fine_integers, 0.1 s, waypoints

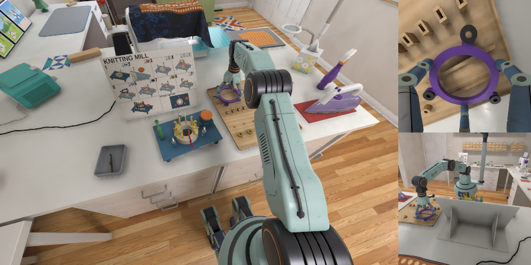R 641 -174 38, -1 1 -100, 85 53 0, 125, tips 0 -72 147, 60 35 147, -60 35 147. Camera 50 189 642, 53 -16 -83, -30 -96 0
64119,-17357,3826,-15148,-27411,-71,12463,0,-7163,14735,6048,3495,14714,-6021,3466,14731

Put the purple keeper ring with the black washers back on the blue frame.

63671,-16656,5192,-15150,-27419,-76,10966,0,-5387,14918,3723,2148,14892,-3715,2118,14903
